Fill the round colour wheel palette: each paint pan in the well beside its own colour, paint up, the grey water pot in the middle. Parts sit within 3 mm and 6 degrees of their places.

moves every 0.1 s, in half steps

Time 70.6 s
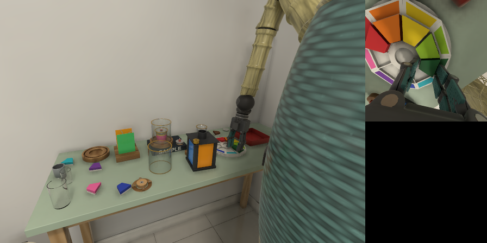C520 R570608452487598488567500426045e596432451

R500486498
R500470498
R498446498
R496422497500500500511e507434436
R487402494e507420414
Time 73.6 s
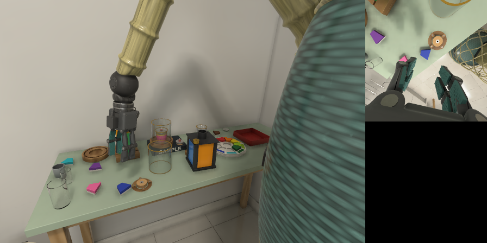C520 R447580379491599486581499442056e513421371

R476596484
R488580490
R495562495500498502500
R498544498
R500524500
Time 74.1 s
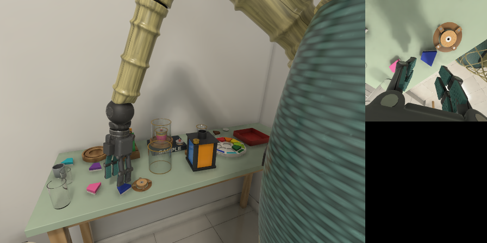C520 R443600376491598486582499443056e501435376

hold
hold
R500512500
R500526502
R499534504
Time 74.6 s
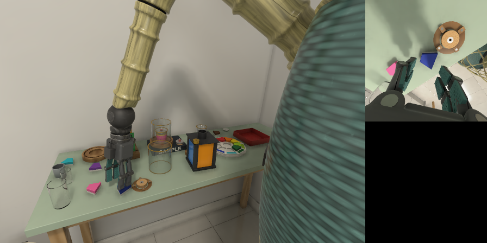C520 R443604376490598486582500443056e499438378

R500532502
R500526500
R500518500
hold
R500502500
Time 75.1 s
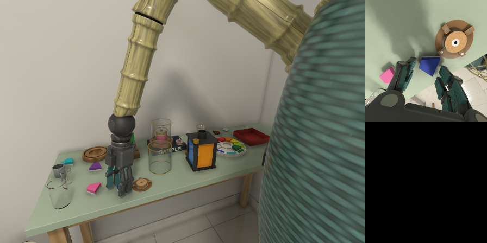C520 R443610377490598485582500443057e496443380

R500500500500500500474
hold
hold
hold
hold
hold
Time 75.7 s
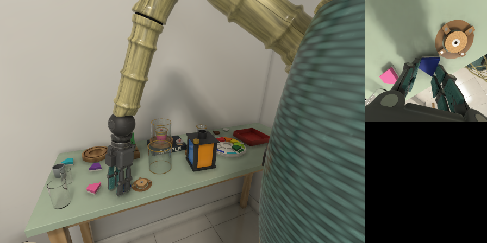C520 R443610377490598485582500443037e496443380

R500484498500500500504
R500462500
R500438500
R502416500500502500500
R507396505500508500500
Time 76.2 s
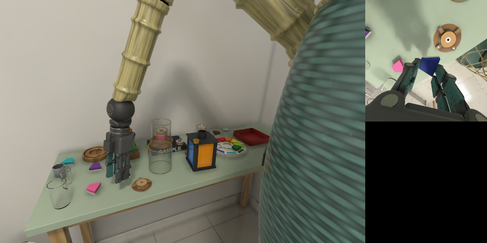C520 R444594377490598486581500442037e502433376

R516384511500516500500
R531382520500524500500e580416463
R545388532500530498500e585422468
R561404545498536498500e584430472
R576422556498540500500e581438478
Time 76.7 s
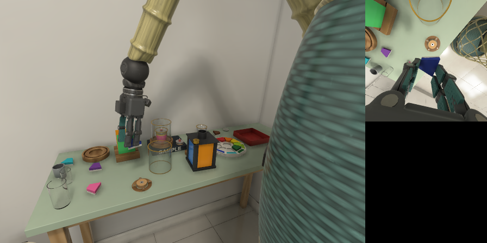C520 R454567384486598489565500424037e525411367

R588442564500540500500e573450486
R595460569500542498500e566460495
R601478572500544498500e557470502
R603490575500546498500e548476506
R605496575500548498500e541482511
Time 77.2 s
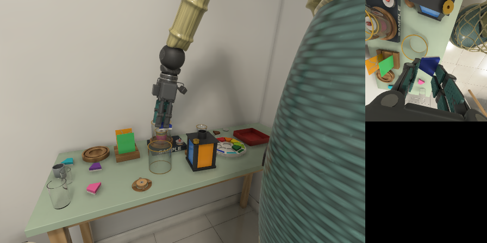C520 R482556405482598495525499403037e543400368

R605500575502548498500e536484512
R605502575503546496500e532488514
R605502575501546496500e530490515
R605502575500546498500
R605502575502546498500
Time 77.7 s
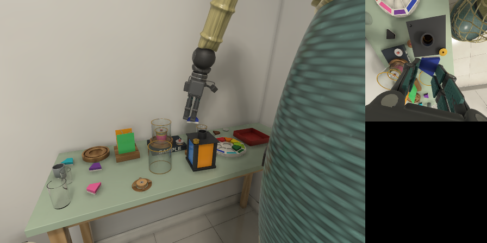C520 R511556426482598502482499402037e555396375

R605500575502544498500
R605500575502542498500
R605504575503538496500
R605512573501536496500
R597534570501534496500
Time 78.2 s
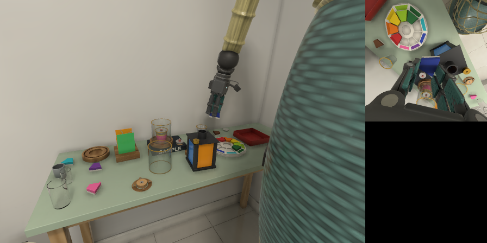C520 R537557444484598508450499413037e564395385

R586560564502528498500
R565586548502516498500
R545602530
R526610517500502498500
R511608506
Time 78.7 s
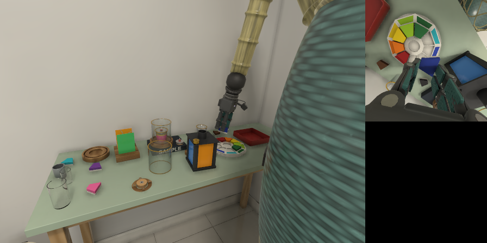C520 R552584455486598510439499421037e577408421

R504596501
R502580500
R502558498
R500538498
R500520498
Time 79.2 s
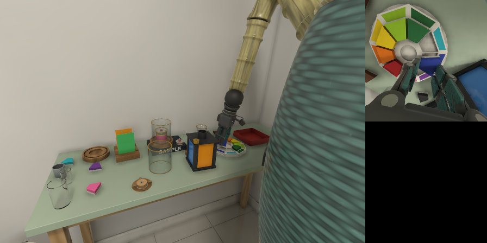C520 R552600456486598510439500421037e586426444

hold
hold
hold
hold
R500500500
R500504500
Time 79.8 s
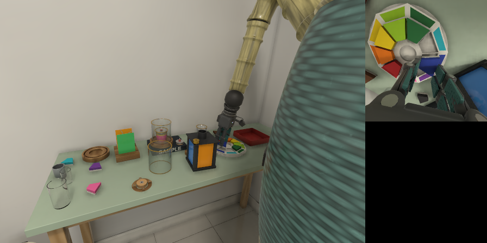C520 R552601456486598510439500421037e587427445

R500506500
R500508500
R500510500
R500510500
R498510500
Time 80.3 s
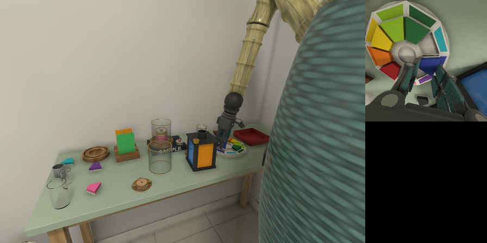C520 R552604456486598510439499421037e588430448

R498510498
R500510498
R500510500
R500510500
R500508498
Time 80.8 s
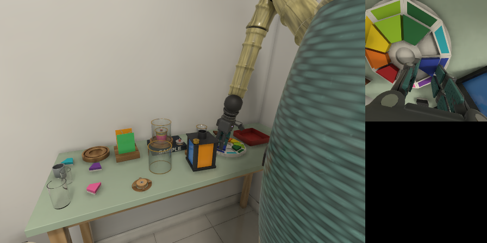C520 R552607456486598510439500421037e589433451

hold
R500498500
hold
R498500498
hold
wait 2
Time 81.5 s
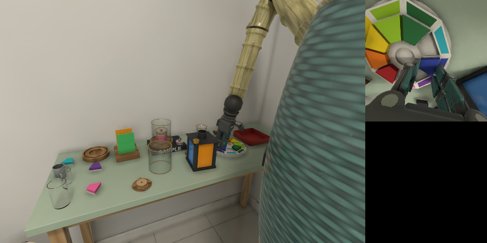C520 R552607456486598510439500421037e589434451

R500500500500500498510
R500500500500500498508
hold
hold
R500494498
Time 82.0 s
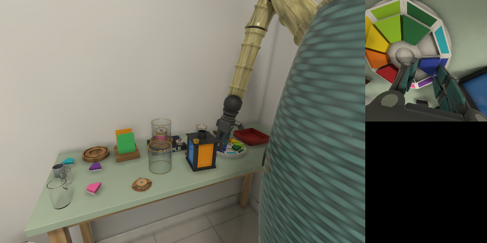C520 R552607456487599511439500421045e587433451

R500478498
R498456500
R498430500
R498410498502500500511
R492398497
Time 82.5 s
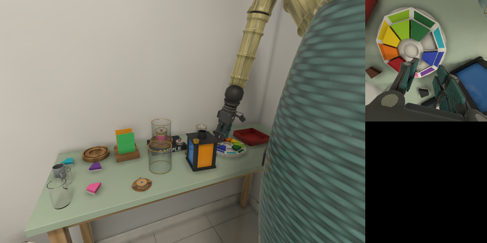C520 R552593456486598511439500421047e583419436

R487394496500500500500
R463396493500498500500e429426362
R433402488500496500500e424442363
R407426484500492500500
R386456478500488500500
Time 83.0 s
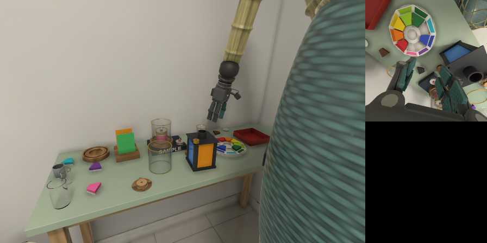C520 R539566453485598511441500419056e564400399

R374482476500486502500
R370496477501486504500
R372500478501484504500
R371502473501484504500
R369502473501482504500
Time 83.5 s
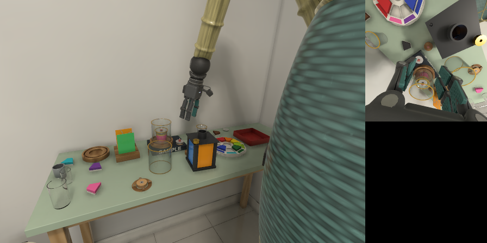C520 R504563446482598510453501412056e542404385

R370502475501482506500e457522490
R370502477501482506500e464522498
R372502478501480506500
R368500475501480506500
R368500475501480506500
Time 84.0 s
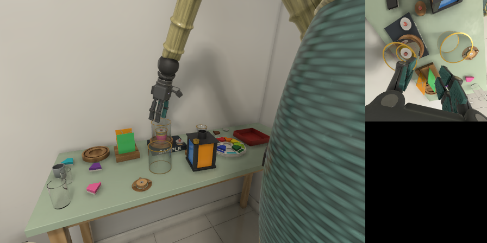C520 R468564439478597508469500405056e527412379

R368500475501480506500
R370502477501480506500
R370502475501480506500
R370500475501480506500
R368500475501480506500e463540524
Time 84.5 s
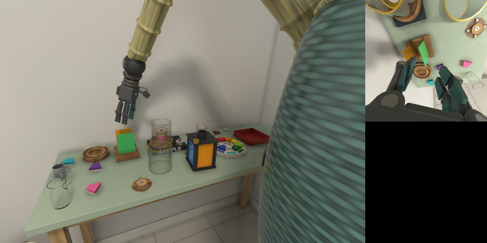C520 R433564432473596504488500401056e511423373

R370502477501482506500e464544530
R372504480499482508500e457552523
R370508477499482506500e456560531
R370516475499484506500e452568530
R374528480501484506500e445580523
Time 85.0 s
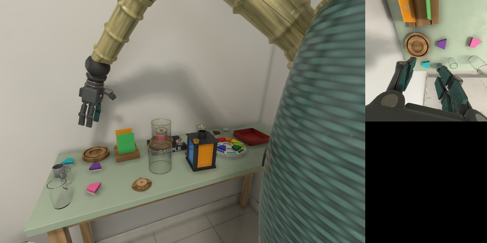C520 R397565424470595498505500400056e499439379

R382550479501484506500e449592538
R392568481499486506500e450604542
R415586489499488506500
R437596491499490506500
R462592495499492506500
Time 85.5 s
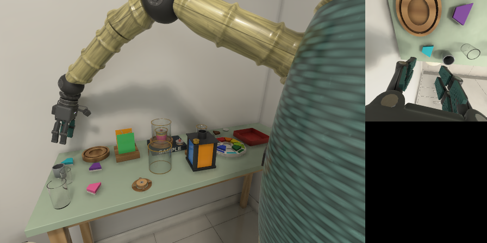C520 R371585419469595494518499402056e484467386

R482580501
R493560505501498504500
R499542504
R501524504
hold
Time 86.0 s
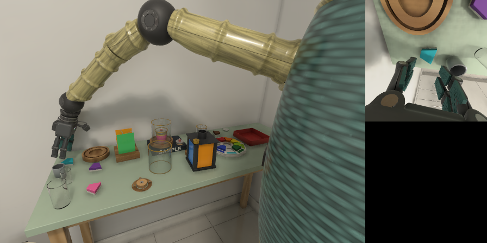C520 R368600419467594493520500402056e481478388

hold
hold
R502512502
R501524506
R501532506
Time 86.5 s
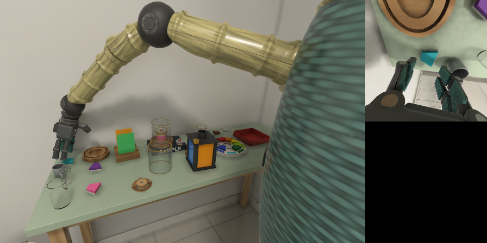C520 R369602420467594493520500402056e481480389

R499532506
R502526502
R502518500
hold
R500502500
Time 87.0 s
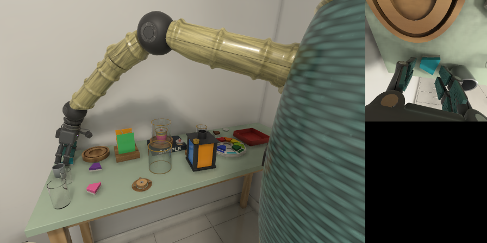C520 R369609421466594493520500402057e480485390

R500500498500500500474
hold
R500500500
hold
hold
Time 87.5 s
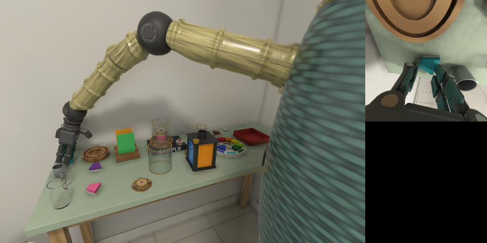C520 R369609421467594493520500402037e480485390

hold
R500484500
R500464500
R500436500
R502414498
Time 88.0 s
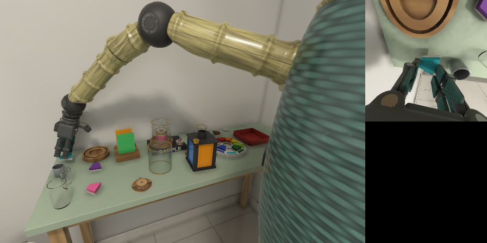C520 R369599421466594493520500402037e481479390

R508394499
R518384501e532414491
R535382506500502498500e541404495
R553388509e550398494
R573400513498502500500e559394498
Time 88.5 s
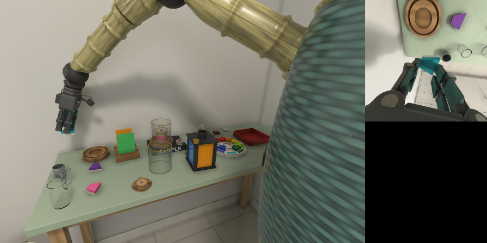C520 R376571422466594494519501402037e491454387

R591416514498502500500e569396502
R607438517e574404507
R617456518498502498500e577412513
R622474519e578422520
R624486520500502498500e577434524
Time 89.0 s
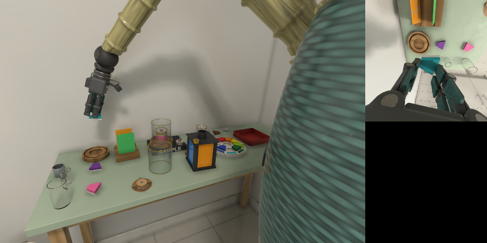C520 R409555427465594495517500401037e512428389

R626496520500504498500
R627500518
R627500518498502498500
R626500520498502498500
R626500520500504498500
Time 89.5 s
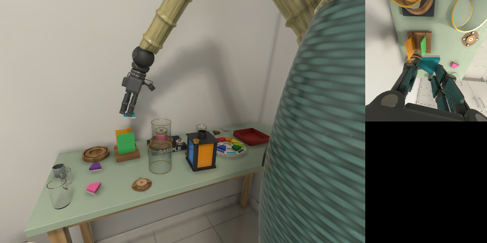C520 R443554432465594495514500401037e534414398

R626500520
R627500518500502498500e588468532
R627502518498502498500e590472532
R628502520498504498500e589476526
R626502520e592478520
